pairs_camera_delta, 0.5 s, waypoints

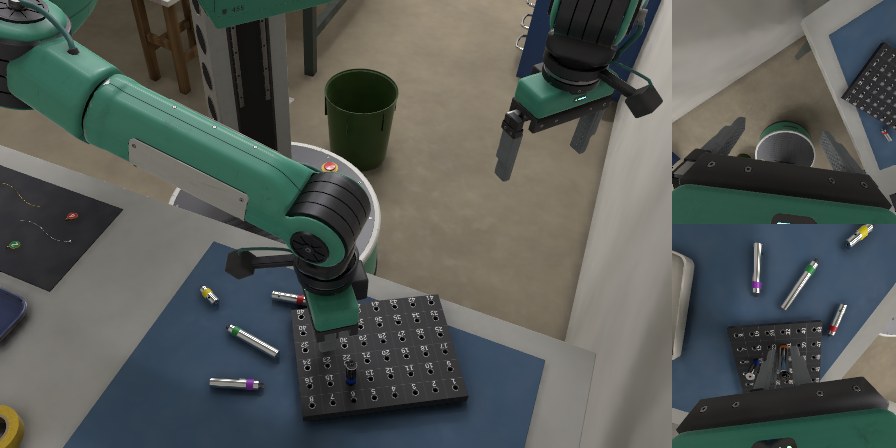R -13 132 783, -2 66 75, -24 -73 63, 20. L 263 -87 816, -1 66 75, -90 32 -30, 110. Camera 729, 1 -66 -75

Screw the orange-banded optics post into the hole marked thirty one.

R: position x=+0 y=+0 z=+0 rotation rx=+1.0 ry=-45.0 rz=-51.4 | L: position x=+0 y=+0 z=+0
